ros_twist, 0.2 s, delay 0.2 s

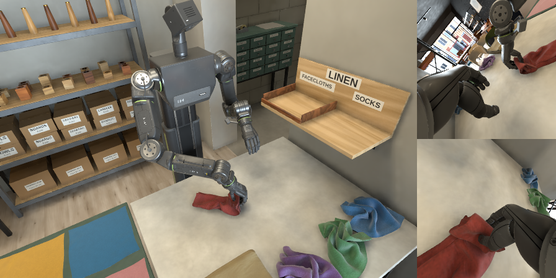R 520 -20 37, -8 -18 -98, 42 89 -20, 10, tips 13 30 103, 17 53 105, 3 53 105, -11 50 103, -23 50 92. L 402 135 171, 25 0 -97, -91 34 -24, 44, tips 12 -11 104, 18 -67 105, 4 -68 105, -11 -68 102, -23 -70 91. Base. Camera 1139 -428 907, -73 35 -58, 48 87 -8

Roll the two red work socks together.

right_twist: {linear: {x: -0.013, y: -0.016, z: 0.011}, angular: {x: 0.43, y: -0.23, z: -0.07}}
right_gripper: {position: 0.000}
right_thumb: {thumb_x: 0.000, thumb_y: 0.000, thumb_z: 0.000}
right_index: {index_x: 0.000, index_y: 0.000, index_z: 0.000}
right_middle: {middle_x: 0.000, middle_y: 0.000, middle_z: 0.000}
right_ring: {ring_x: 0.000, ring_y: 0.000, ring_z: 0.000}
right_little: {little_x: 0.000, little_y: 0.000, little_z: 0.000}
left_twist: {linear: {x: 0.000, y: 0.000, z: 0.000}, angular: {x: 0.00, y: 0.00, z: 0.00}}
left_gripper: {position: 0.044}
left_thumb: {thumb_x: 0.000, thumb_y: 0.000, thumb_z: 0.000}
left_index: {index_x: 0.000, index_y: 0.000, index_z: 0.000}
left_middle: {middle_x: 0.000, middle_y: 0.000, middle_z: 0.000}
left_ring: {ring_x: 0.000, ring_y: 0.000, ring_z: 0.000}
left_little: {little_x: 0.000, little_y: 0.000, little_z: 0.000}
cmd_vel: {linear: {x: 0.000, y: 0.000}, angular: {z: 0.00}}
